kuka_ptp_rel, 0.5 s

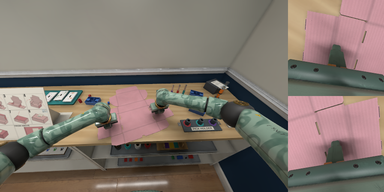R joints 75 23 -91 77 82 -77 65, 573 -107 17, 26 6 -96, 29 -96 2, 0. L joints 50 39 -65 105 72 -105 108, 481 200 17, 26 7 -96, 29 -96 1, 0. Torso joints 330. Base. Head -2 43. Camera 151 -3 572, 73 -2 -68, -3 -100 0

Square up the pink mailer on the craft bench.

R: PTP_REL {A1 0.18, A2 0.58, A3 -0.27, A4 2.97, A5 -0.27, A6 -1.32, A7 2.82}
L: PTP_REL {A1 -1.06, A2 1.90, A3 -0.03, A4 2.69, A5 -0.27, A6 0.19, A7 0.71}
